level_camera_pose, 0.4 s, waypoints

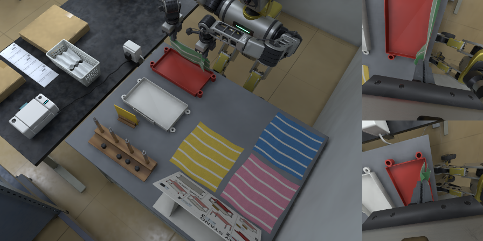R -44 1078 1016, 2 100 4, 59 -4 80, 3. L 111 1078 903, 3 100 4, 59 -5 81, 2. Base. Camera 1236, -1 89 45, 100 1 0
R489770504502600504559496580003 L528770476503600504559495581002 B500500500

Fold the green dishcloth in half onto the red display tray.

R494768511501600501559498580006 L533768483500600502559499581006
